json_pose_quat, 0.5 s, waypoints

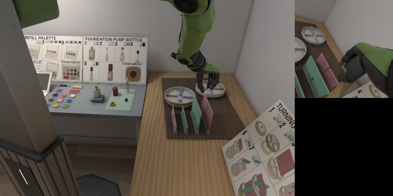R 345 -547 232, 5 -13 -99, 80 -58 12, 24, tips 15 27 125, 24 65 126, 6 67 126, -10 40 66. Base. Camera -426 -605 670, 77 32 -55, 39 -92 0
{"arm": {"position": [0.345, -0.547, 0.232], "rotation": [0.070, 0.890, 0.451, -0.005], "gripper": 0.024, "thumb": [0.015, 0.027, 0.125], "index": [0.024, 0.065, 0.126], "middle": [0.006, 0.067, 0.126], "ring": [-0.010, 0.040, 0.066]}, "base": [0.000, 0.000, 0.000]}

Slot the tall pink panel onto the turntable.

{"arm": {"position": [0.358, -0.556, 0.236], "rotation": [0.020, 0.939, 0.328, 0.099], "gripper": 0.013, "thumb": [0.015, 0.030, 0.124], "index": [0.024, 0.061, 0.126], "middle": [0.006, 0.062, 0.125]}}
